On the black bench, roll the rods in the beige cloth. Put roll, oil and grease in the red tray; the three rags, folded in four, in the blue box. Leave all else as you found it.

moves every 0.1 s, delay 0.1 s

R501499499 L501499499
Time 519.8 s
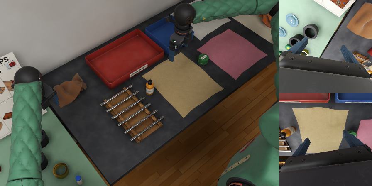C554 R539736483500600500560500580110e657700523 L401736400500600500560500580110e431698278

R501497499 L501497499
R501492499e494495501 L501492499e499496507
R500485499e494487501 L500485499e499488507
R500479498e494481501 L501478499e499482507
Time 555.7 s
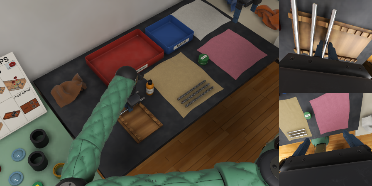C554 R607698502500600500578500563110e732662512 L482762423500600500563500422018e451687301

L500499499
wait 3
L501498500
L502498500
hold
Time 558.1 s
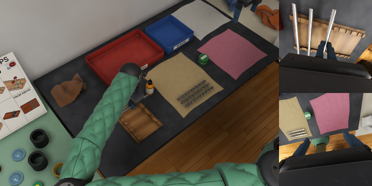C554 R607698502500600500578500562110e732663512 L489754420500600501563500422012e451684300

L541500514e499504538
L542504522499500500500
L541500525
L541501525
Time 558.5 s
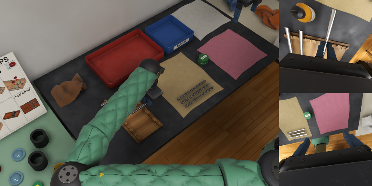C554 R607698502500600500578500563110e732662512 L505755427500600500563500422012e451685312

L542501525e504507549
L540502523e506506548
L540502524e508506549
L541501525e511508551
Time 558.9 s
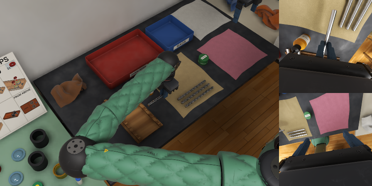C554 R607698502500600500578500563110e732663512 L523756438500600500563500422012e452687332

L541501525501501500500e513507550
L540502524e514508547
L539502524e517508548
L535504521500500499500e518508544
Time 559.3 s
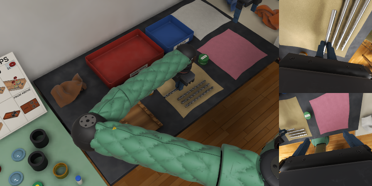C554 R607698502500600500578500562110e732663512 L541758450499600500562500422012e458690353

L529508517
L518513510
L506516502
L500512498
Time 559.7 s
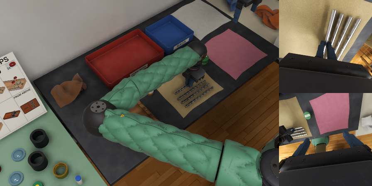C554 R607698502500600500578500563110e731663512 L552763457500600500562500422012e463693367

L499507498
L500503499
hold
L500499499
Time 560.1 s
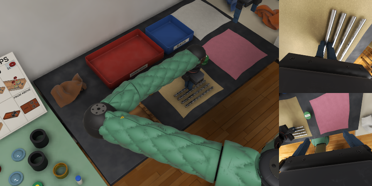C554 R607698502500600500578500562110e731663512 L552766457500600500562500422012e464696367

hold
hold
hold
hold
L500499498
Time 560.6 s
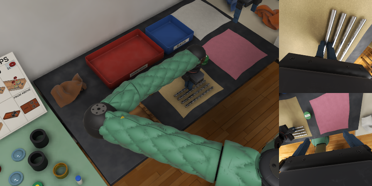C554 R607698502500600500578500562110e731663512 L552766457500600500562500422012e464696367

hold
L499499498
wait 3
L500499499500500501510
L500499499500500501506
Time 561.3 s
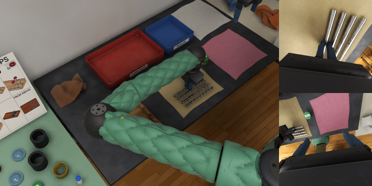C554 R607698502500600500578500562110e731663512 L551766456500600500562500422012e464696367

hold
hold
hold
hold
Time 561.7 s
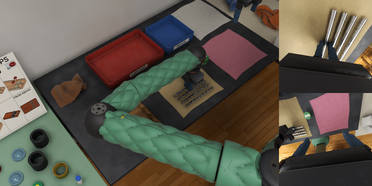C554 R607698502500600500578500563110e731663512 L551767457500600500562500422018e464696367

L500496498
L500492498
L500485499
L499480498
